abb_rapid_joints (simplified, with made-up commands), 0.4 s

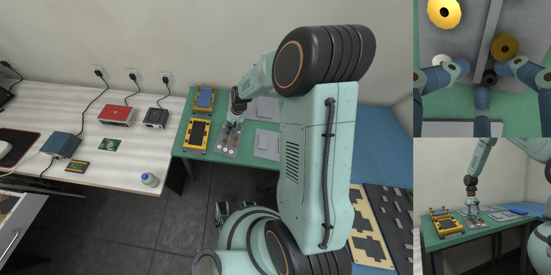R joints -7 35 104 -2 33 -43, 471 63 841, 0 0 -100, 62 78 0, 29, tips 0 -22 147, 20 11 146, -20 11 147. Torso joints 271. Base. Camera 39 210 1503, 49 0 -87, -1 -100 0
MoveAbsJ [-7.1,35.1,104.1,-1.7,32.8,-43.1], v10, fine, tool0;
g_MoveTo 29.3;
Set_thumb [0.0,-22.5,146.6];
Set_index [19.6,11.3,146.4];
Set_middle [-19.7,11.4,146.6];
Set_torso [270.9];
Set_base [0.0,0.0,0.0];

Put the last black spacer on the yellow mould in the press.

MoveAbsJ [-7.2,35.2,104.1,-1.7,32.8,-43.1], v10, fine, tool0;
g_MoveTo 19.9;
Set_thumb [0.0,-17.5,146.7];
Set_index [15.6,9.3,146.4];
Set_middle [-15.7,8.4,146.6];
